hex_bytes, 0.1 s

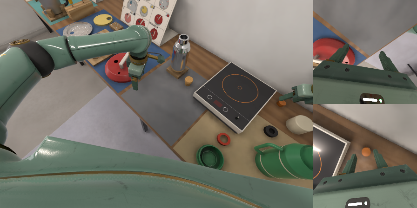R 618 531 311, 3 97 26, 99 0 -13, 50. L -80 481 388, -11 99 2, -24 0 -97, 90. Base. Camera 587, 0 88 47, 100 0 0

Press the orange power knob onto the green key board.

7FE8008128008008008BB8008008008008008002DB800800800
